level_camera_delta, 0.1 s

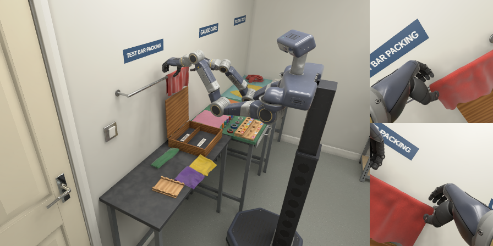R 38 485 1687, -77 57 29, -50 -82 29, 41, tips 15 19 124, 21 75 125, 4 75 126, -13 75 122, -27 77 109. L -79 476 1508, -32 88 35, 77 46 -45, 41, tips 14 -19 124, 21 -75 125, 4 -75 125, -13 -75 122, -27 -77 109. Base. Camera 1831, 1 48 88, 100 -1 0

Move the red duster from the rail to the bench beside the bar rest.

R499500501500500500501t500500500i500500500m500500500r500500500l500500500 L501501501500500500501t500500500i500501500m500500500r500501500l500501500 B500500500
